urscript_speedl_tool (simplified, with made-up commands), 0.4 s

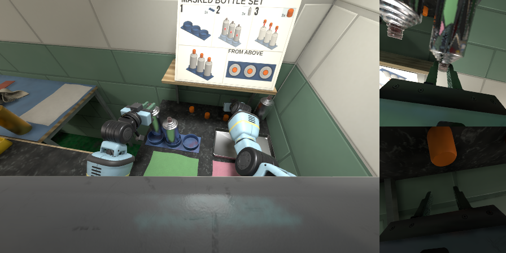R 250 566 638, -1 55 84, -100 1 -2, 50. L -178 398 442, 25 28 93, -96 0 26, 22. Base. Camera 637, 0 78 63, 100 0 0

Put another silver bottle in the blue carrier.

right: speedl(in_tool([0.000, 0.000, 0.000, 0.00, 0.00, 0.00]), a=5)
right: rq_move(138)
left: speedl(in_tool([0.031, 0.016, -0.055, -0.04, 0.01, -0.01]), a=5)
left: rq_move(255)
set_base([0.000, 0.000, 0.000])
